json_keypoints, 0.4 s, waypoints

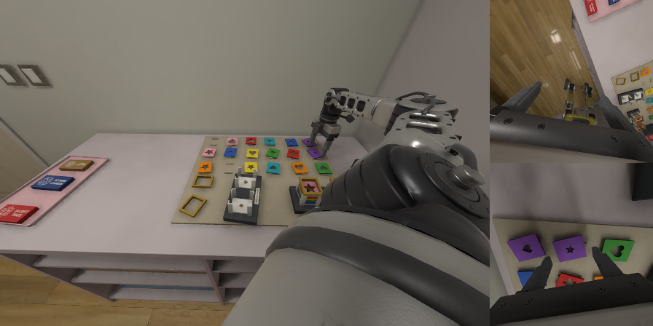R 231 -713 914, 3 5 -100, -82 57 1, 76. L 481 206 1340, 0 0 -100, 0 -100 0, 110. Base. Head -50 40. Camera 95 -65 1315, 49 -59 -64, -77 -64 0
{"right": {"points": [227.6, -718.7, 1033.7, 270.0, -740.4, 913.6, 191.3, -685.9, 914.1]}, "left": {"points": [480.9, 206.3, 1459.7, 481.0, 141.2, 1339.8, 480.9, 271.2, 1339.7]}, "base": [0.0, 0.0, 0.000], "head": [-0.872, 0.700]}

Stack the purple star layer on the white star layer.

{"right": {"points": [228.9, -720.5, 1008.3, 272.4, -742.4, 888.7, 192.9, -689.2, 888.3]}, "left": {"points": [480.8, 206.5, 1459.8, 480.9, 141.4, 1339.8, 480.8, 271.4, 1339.8]}}
